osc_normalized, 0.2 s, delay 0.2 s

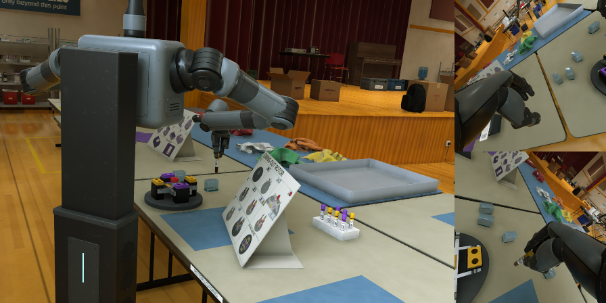R 558 -81 1005, 0 0 -100, 99 11 0, 7, tips 16 36 123, 25 60 125, 6 59 125, -13 42 57. L 591 362 1089, 0 0 -100, -89 46 0, 39, tips 17 -19 124, 26 -74 125, 6 -75 124, -13 -40 66. Base. Camera -1066 -732 1425, 91 34 -23, 37 -93 8

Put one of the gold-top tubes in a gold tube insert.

[-0.101, 0.168, -0.053, -0.003, -0.002, -0.006, 1.00, 0.000, 0.000, 0.000, 0.000, 0.000, 0.000, 0.000, 0.000, 0.000, 0.000, 0.000, 0.000, 0.000, 0.000, 0.000, 0.000, 0.000, 0.000, 0.19, 0.000, 0.000, 0.000, 0.000, 0.000, 0.000, 0.000, 0.000, 0.000, 0.000, 0.000, 0.000, 0.000, 0.000, 0.000]
